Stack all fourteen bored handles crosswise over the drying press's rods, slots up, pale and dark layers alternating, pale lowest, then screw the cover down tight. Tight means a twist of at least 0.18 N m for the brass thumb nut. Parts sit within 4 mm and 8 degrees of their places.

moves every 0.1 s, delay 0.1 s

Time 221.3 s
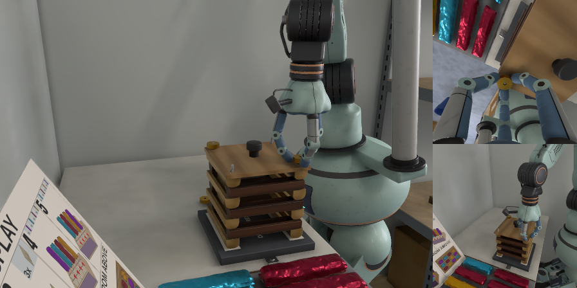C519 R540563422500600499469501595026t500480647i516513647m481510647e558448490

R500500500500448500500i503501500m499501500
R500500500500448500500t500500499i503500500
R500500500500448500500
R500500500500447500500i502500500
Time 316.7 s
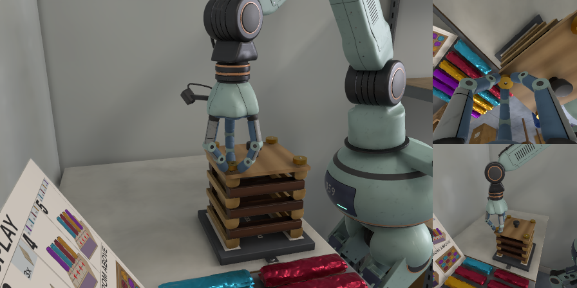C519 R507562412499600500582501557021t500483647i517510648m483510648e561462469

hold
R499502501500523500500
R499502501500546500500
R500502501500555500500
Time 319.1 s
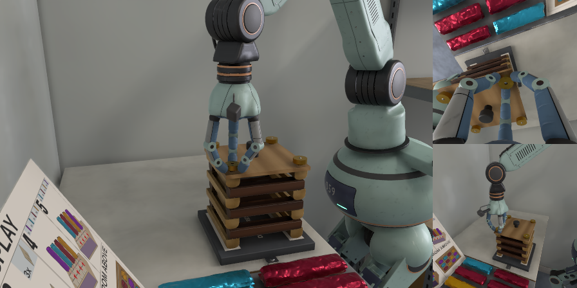C519 R508562412499600499420500561022t500482648i518510648m484511649e562462469

R498501500500556500500
R498501500500555500500
R499501500500555500500
R499500500500555500500t500501499i498498498m502499497
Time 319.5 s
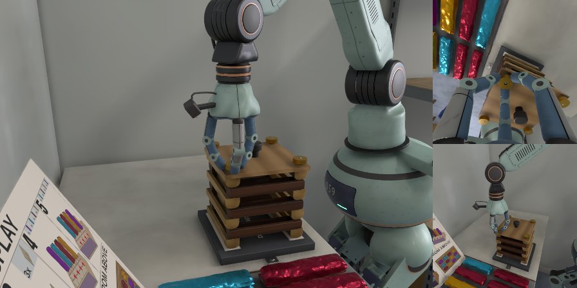C519 R507562412500600499491501600021t500482647i516510648m483510649e561462469

R499500500500552500500i497496497
R499501500500532500500t500501498i496495496
R500500500500512500500t500503497i493494495m505497496
Rt500505497i491494495m507495496
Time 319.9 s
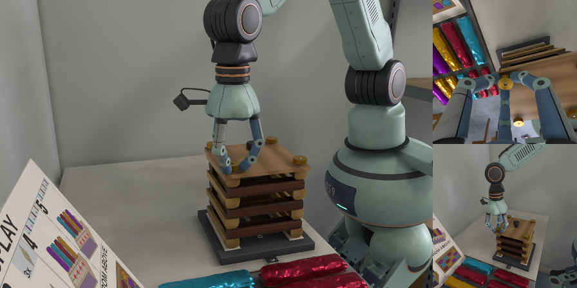C519 R507563412500600499549501587023t500481647i517509646m482511647e561462469

Rt500506498i489495496m509493496
R500499500i491497497m508495497
Rt500502499i497499499m502499499
Rt500498500i501500500m499501500
Rt500496500i503501500m497502500
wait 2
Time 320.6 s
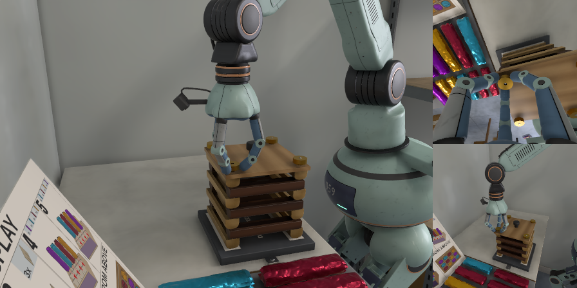C519 R507562412500600499549501587026t500479646i519509647m482511647e561462469

Ri501501500
Rt500499500i501502500m499500500
R500500501500497500500
R500500501500477500500
R500500500500456500500i500501500
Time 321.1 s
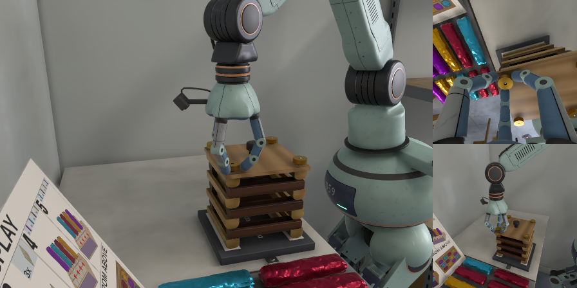C519 R507562412500600499548501588030t500477647i520511647m480512647e561462469

R500500500500446500500i500501500
R500500500500446501500
R500500500500444500500
R501500500500444500500
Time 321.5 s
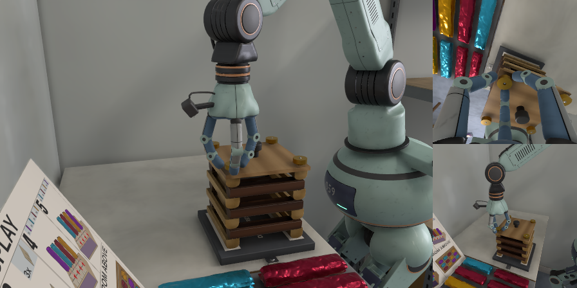C519 R507562412499600499477500597031t500476647i521512647m480512647e561462469

R500501500500444500500
R500500500500445500500
R500500500500445500500
R500500500500445500500
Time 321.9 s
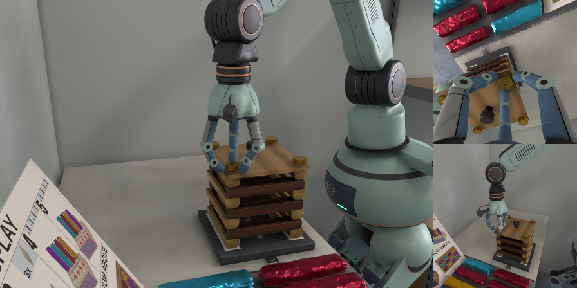C519 R507562412499600500412499547031t500476647i521512647m480512647e561462469

R500500500500445500500
R500500500500445500500
R500500500500444500500
R500500500500445500500
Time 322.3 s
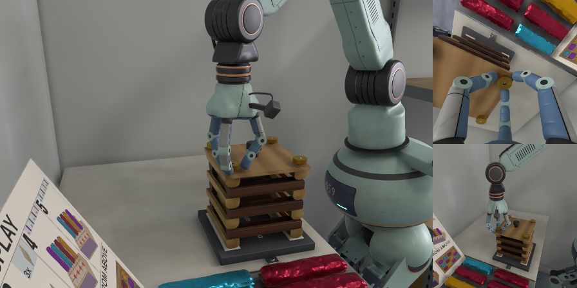C519 R507562412499600499406499467031t500476647i521512647m480512647e561462469

R500500500500444500500
R500500500500444500500
R500500500500445500500
R500500500500444500500
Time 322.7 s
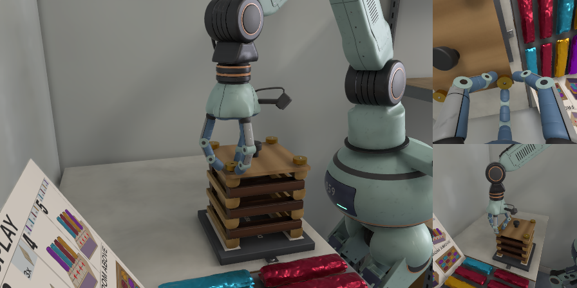C519 R507562412499600499461499408031t500476647i521512647m480512647e561462469

R500500500500445500500
R500500500500444500500
R500500500500445501500
R500500500500445501500
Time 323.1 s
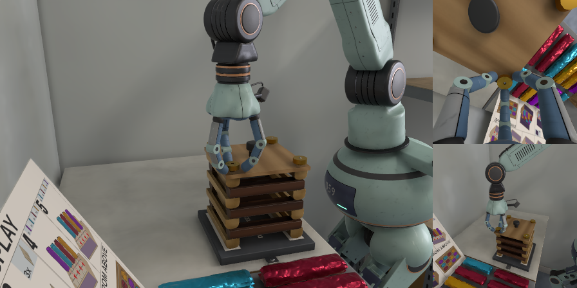C519 R507562412500600499542499409031t500476647i521512647m480512647e561462469

R500500500500444500500
R500500500500444500500
R500500500500444500500
R500500500500444501500
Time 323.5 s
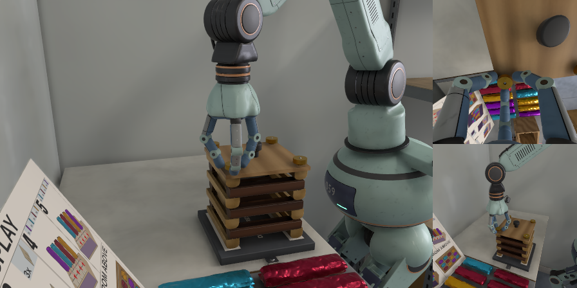C519 R507562412500600499595500470031t500476647i521512647m480512647e561462469

R500500500500445501500
R500500500500449500500
R500500500500467500500
R500500500500488500500
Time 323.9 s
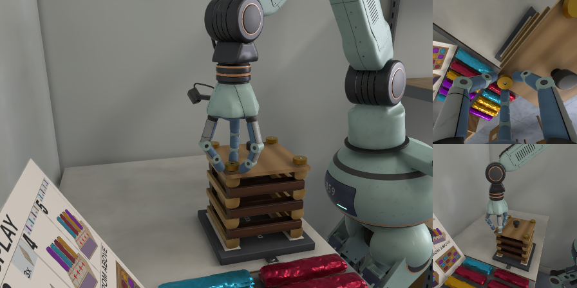C519 R507562412499600499591501541031t500476647i521512647m480512647e561462469

hold
hold
Rt500505500i495497500m505497500
hold
R500501500t500505500
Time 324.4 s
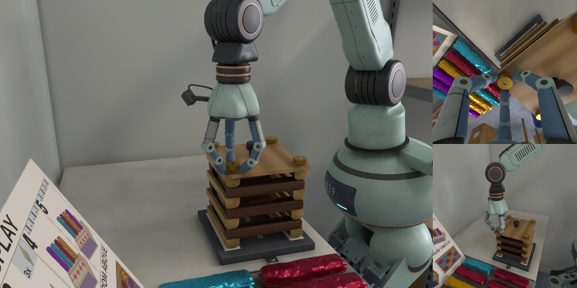C519 R507562412499600499582501558030t500477647i520512647m480512647e561462469

Rt500501500i498499499m501499499
Rt500508496i488493494m512493494
Rt500517491i478487486m522487486
Rt500523487i471483480m529483480
R500500500500501500500m527484481
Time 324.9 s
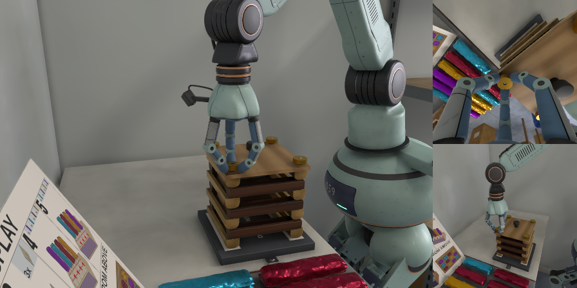C519 R507563412499600499582501558021t500482646i516510646m484509646e561462469

R500499500500505500500t500521488i473484481
R499499500500524500500
R499499500500544500500
R500499500500554500500
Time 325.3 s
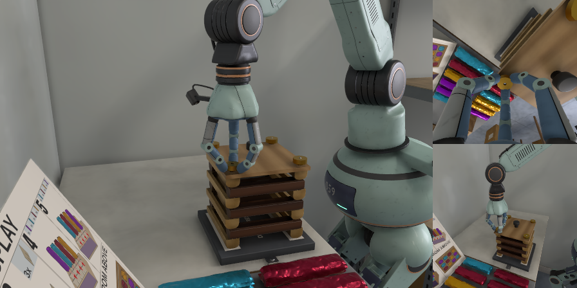C519 R507563412500600499590501544020t500482645i516510646m485510646e561462469

R500499500500555500500
R500499500500556500500
R500499500500556500500
R500499500500555500500
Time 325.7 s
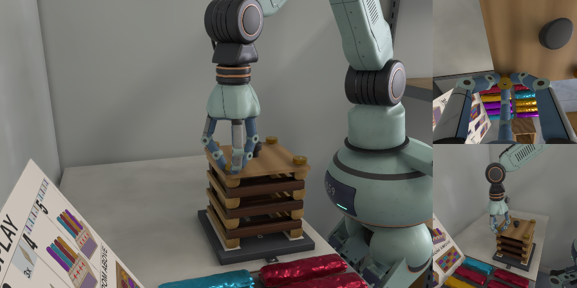C519 R507563412499600499589500455020t500482645i516510646m485510646e561462469

R500499500500555500500i474483481m525483481
R500499500500555500500
R500499500500556500500
R500499500500556500500
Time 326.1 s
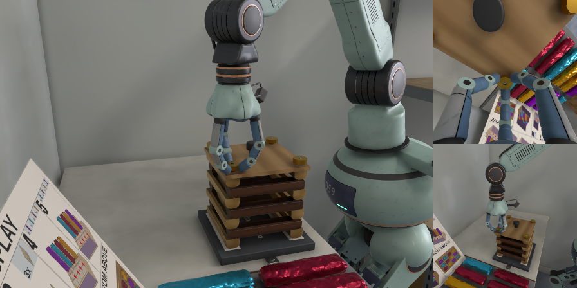C519 R507563412499600499527500404020t500482645i516509646m485510646e561462469

R500499500500555500500
R500499500500556500500m524482482
R500499500499555500500
R500499500499556500500
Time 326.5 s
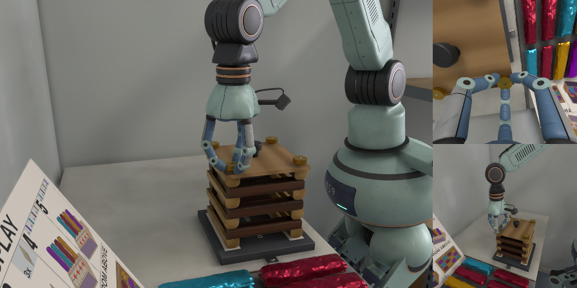C519 R507563412499600500447499415020t500482646i516509646m485509646e561462469

R500499500500556500500
R500499500500556499500
R500499500500556500500
R500499500500556500500
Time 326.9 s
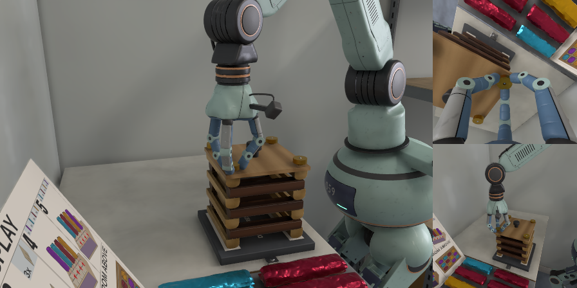C519 R507563412500600499401500483020t500482646i516509646m485509646e561462469

R501499499500555500500
R500499499500556500500
R500499499500556500500
R500499499500556500500
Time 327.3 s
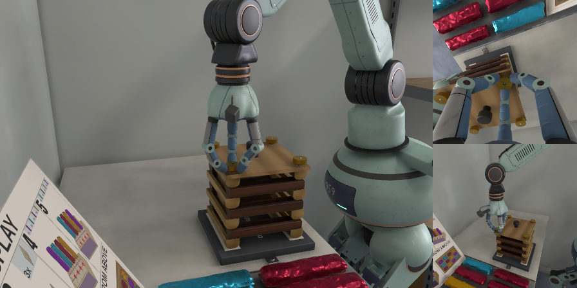C519 R507563412500600500421500561020t500482646i515509646m484509646e561462469

R500499499500555500500
R500499499500557501500
R500499499500557501500
R500499499500556500500
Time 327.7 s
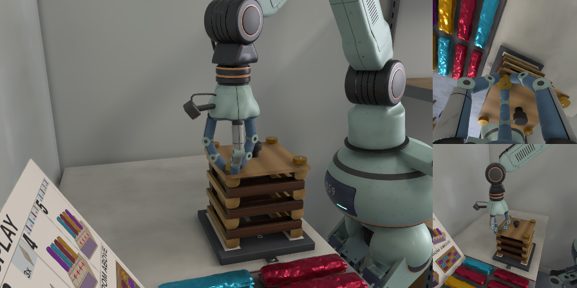C519 R507563413499600500482500598020t500482646i515509646m484509646e561462469

R500499499500552500500
R500499499500532500500
hold
hold
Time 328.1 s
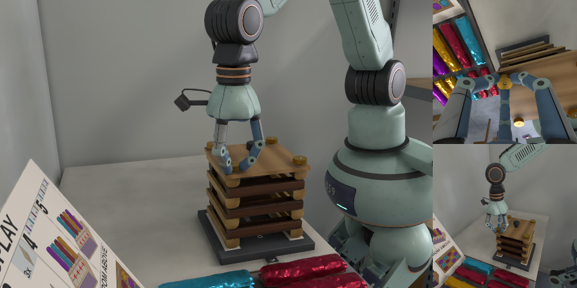C519 R507563412500600500549501587020t500482646i516509646m485509646e561462469

R499498499500500500500
hold
Rt500517492i480486488m519486488
R499499499500498501500t500506498i493495497m507495497
R499499499500494500500t500499500i501500500m499500500
R500499500500475500500t500497500i502501500m498501500
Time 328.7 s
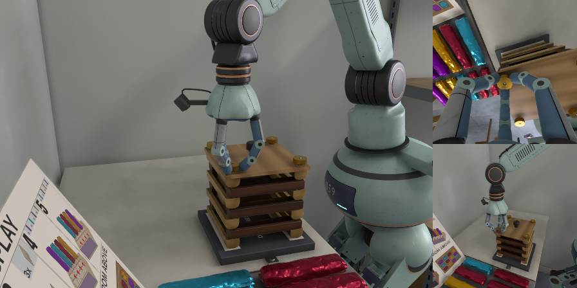C519 R507563412499600500550501587021t500482646i516510646m484509646e561462469

R500499500500455500500i502501499m498501499
R500500500500446500500
R500500500500444500500t500499500
R500500500500445500500
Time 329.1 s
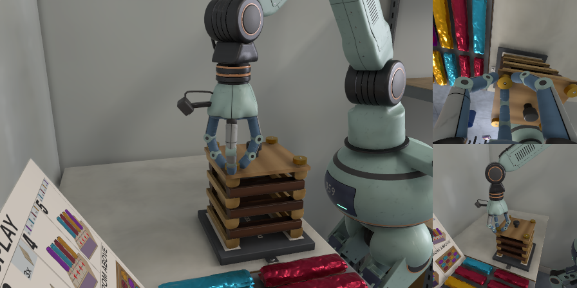C519 R507563412499600500496500600026t500479646i518511646m481510646e561462469

R500500500500445500500
R500500500500445500500
R500500500500445500500i501500500m499501500
R500500500500444500500t500499500
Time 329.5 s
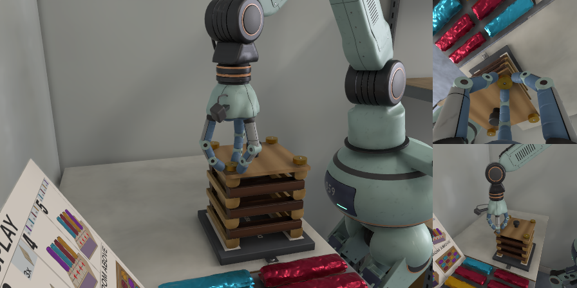C519 R507563412499600500431500572027t500478646i518511646m481511646e561462469

R500500500500444500500
R500500500500445500500i501500501m499501501
R500500500500444500500t500499501i501500501
R500500500500444500500
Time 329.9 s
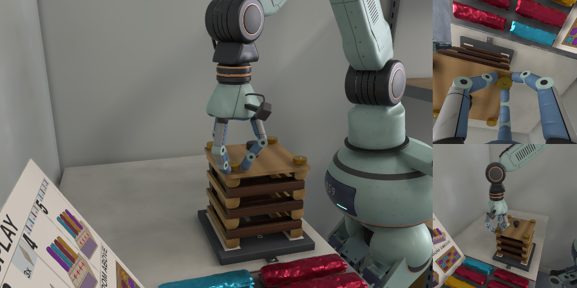C519 R507562412499600499401499487029t500477646i519511646m480511646e562462469

R500500500500445500500i501500500
R500500500500444500500
R500500500500444500500
R500500500501445500500
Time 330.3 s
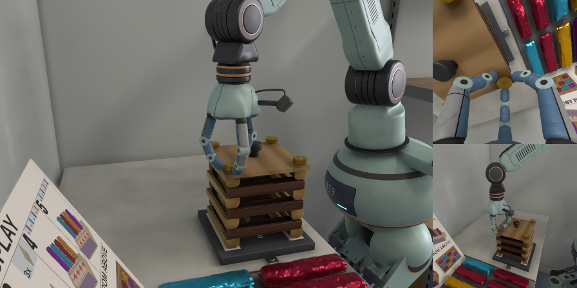C519 R507562412499600499443499418031t500476647i520512647m479512647e562461469

R500501500501445500500
R500500500500444500500
R500500500500444500500
R500500500500444500500
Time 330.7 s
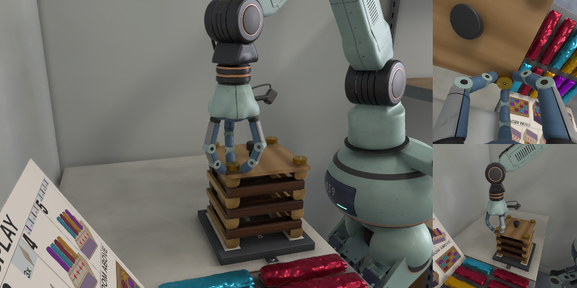C519 R507563412500600499522499403031t500476647i521512646m479512647e561462469

R500500500500444500500
R500500500500444500500
R500500500500444500500
R500500500500445500500
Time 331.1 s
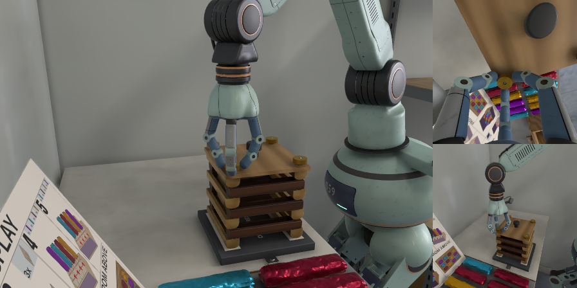C519 R507563412500600499588500452031t500476647i521512646m479512647e561462469

R500500500500444500500
R500500500500444500500
R500500500499448500500
R500500500499468500500
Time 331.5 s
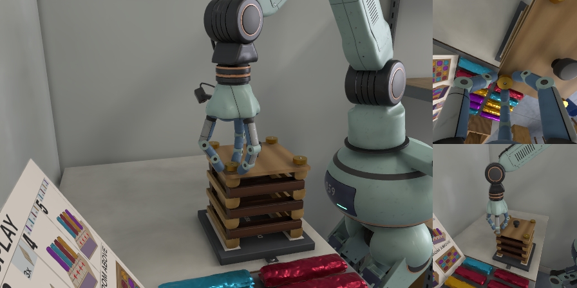C519 R507563412500600500595500532031t500476647i521512646m479512647e561462469

R500500500500488501500
hold
R500500500500500500500
hold
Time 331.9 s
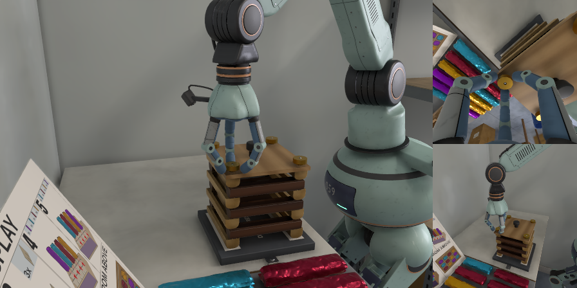C519 R507563412499600499581501558031t500476647i521512646m479512647e561462469

hold
Rt500506500i496498500m504497500
hold
R499500501t500506500i496498500m504497500
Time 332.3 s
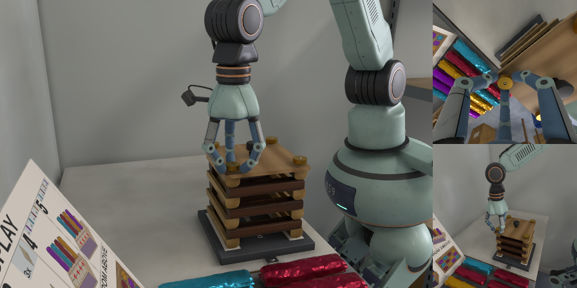C519 R507563412499600499582501558028t500479647i519511647m481511647e561462469

Rt500501499i496498500m504498500
Rt500509496i491495495m510495495
Rt500515493i484491491m518490490
R500500500t500517491i482489488m520489487
R500499500500501500500i482490489m521488487
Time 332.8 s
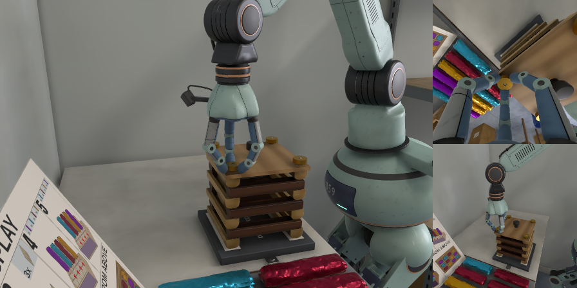C519 R507563412499600499582501558021t500482647i516509646m483509647e561462469

R501499500500505500500t500516492
R501499500500524500500
R500499500500544500500
R500499500500553500500i481492490m519487488
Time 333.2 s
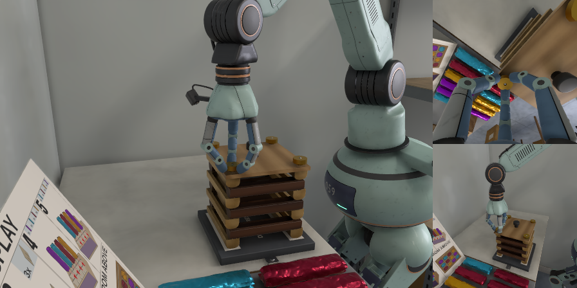C519 R507563412499600499593501536020t500482646i517508646m484510646e561462469

R500499500500555500500t500518491i478490487m522485485
R500499500500556500500t500520489i475489485m524484483
R500499500500556500500t500522488i472488482m527482480
R500499500500556500500
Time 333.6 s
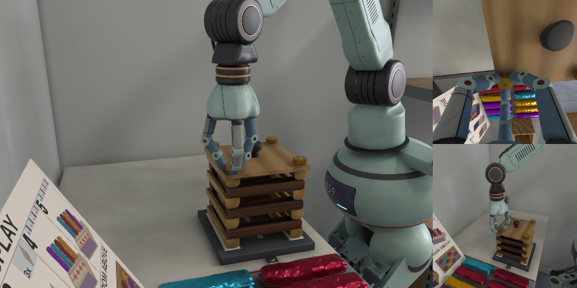C519 R507563413499600499594500466020t500483646i517508646m484510646e561462469

R500499500500556500500
R500499499500556500500m526482480
R500499499500556500500
R499499499500556500500
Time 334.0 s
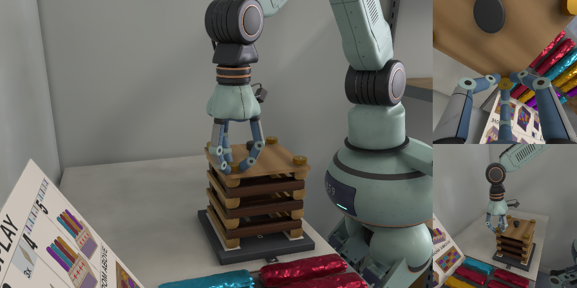C519 R507563413499600500528500404020t500483646i516508646m484510646e561462469

R499499499499556500500
R499498499499555500500
R499498500500556500500i472489482m526481481
R499499500500556500500
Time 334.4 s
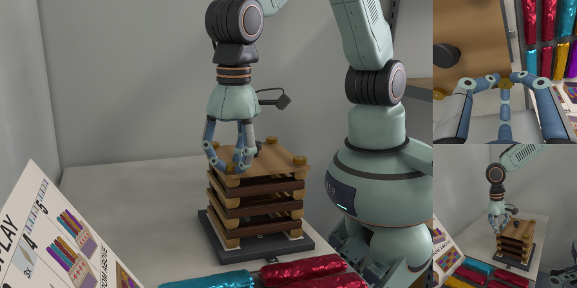C519 R507563413499600499447499415020t500483646i517508646m485510646e561462469

R499499500500556500500
R498498500500555500500
R498498500500555500500
R499498500500556500500i472490483
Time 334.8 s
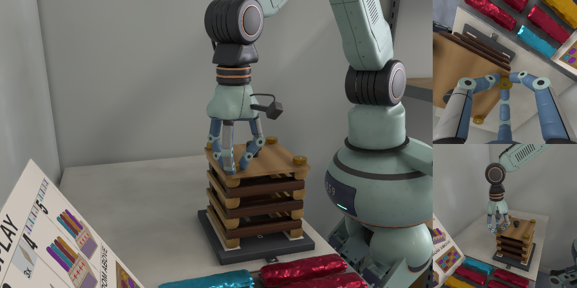C519 R507563412500600500402500481020t500483646i516508645m484509646e561462469

R499498501500557500500
R499498501500556501500
R499498501500555501500
R499498502500555500500
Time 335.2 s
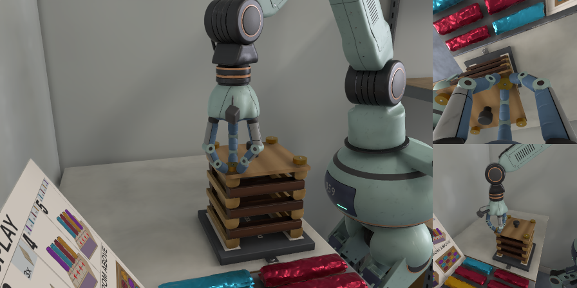C519 R507563412499600500421500561020t500483646i515509645m483509646e561462469

R499498502500556500500
R500498502500555500500
R500498501500556500500
R500498501500556500500
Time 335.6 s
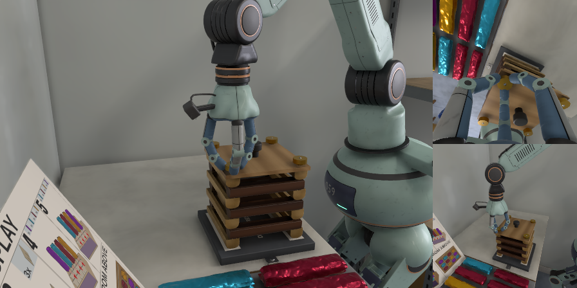C519 R507563412500600499492501600020t500483646i515509645m483509646e561462469

R500498501500552500500
R501498501500532500500
R501498501500511500500
Rm528483479
